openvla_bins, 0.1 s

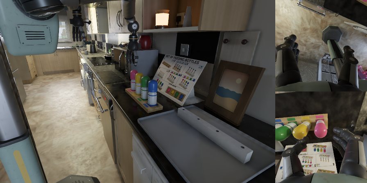R -34 -205 1017, -2 92 39, -41 -36 84, 69, tips 0 -45 144, 23 41 146, 0 42 146, -23 41 146. L -411 -376 1038, 0 93 37, 63 29 -72, 126, tips 0 76 145, 23 -74 147, 0 -74 147, -23 -74 147. Base. Camera 1331, 0 -93 -37

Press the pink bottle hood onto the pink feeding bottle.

118 122 121 128 128 128 130 128 129 128 128 128 128 128 128 128 128 128 128 128 128 128 128 128 128 255 128 128 128 128 128 128 128 128 128 128 128 128 128 128 128
